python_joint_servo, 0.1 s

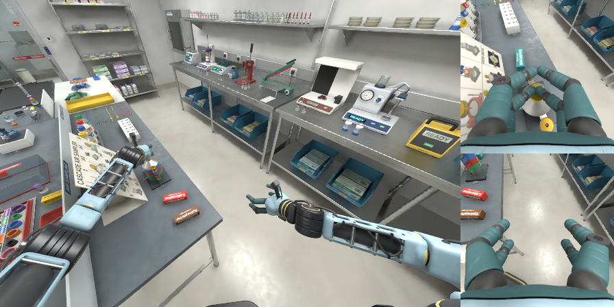R joints 23 68 -61 130 2 -40 153, 460 -164 161, 75 34 -57, 42 -91 0, 83, tips 19 -50 131, 19 49 131, -19 49 131, -19 -49 131. L joints 47 28 -36 57 11 -42 130, 747 357 193, 81 21 -55, 25 -97 0, 0, tips 19 7 130, 19 -6 131, -19 -9 130, -19 4 130. Torso joints 842. Base. Camera 129 -11 699, 74 -7 -67, -10 -100 0
right.servo_j([0.402, 1.181, -1.072, 2.263, 0.032, -0.692, 2.668])
right.gripper.move(0.083)
right.move_thumb(0.019, -0.050, 0.131)
right.move_index(0.019, 0.049, 0.131)
right.move_middle(-0.019, 0.049, 0.131)
right.move_ring(-0.019, -0.049, 0.131)
left.servo_j([0.823, 0.488, -0.631, 0.998, 0.195, -0.725, 2.264])
left.gripper.move(0.000)
left.move_thumb(0.019, 0.007, 0.130)
left.move_index(0.019, -0.006, 0.131)
left.move_middle(-0.019, -0.009, 0.130)
left.move_ring(-0.019, 0.004, 0.130)
torso.move(0.842)
base.move(0.000, 0.000, 0.000)

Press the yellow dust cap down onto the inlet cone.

right.servo_j([0.414, 1.173, -1.074, 2.257, 0.050, -0.697, 2.655])
right.gripper.move(0.082)
right.move_thumb(0.019, -0.049, 0.131)
left.servo_j([0.829, 0.468, -0.639, 0.938, 0.208, -0.700, 2.254])
left.move_thumb(0.019, 0.004, 0.129)
left.move_index(0.019, -0.002, 0.129)
left.move_middle(-0.019, -0.004, 0.129)
left.move_ring(-0.019, 0.001, 0.129)
torso.move(0.841)
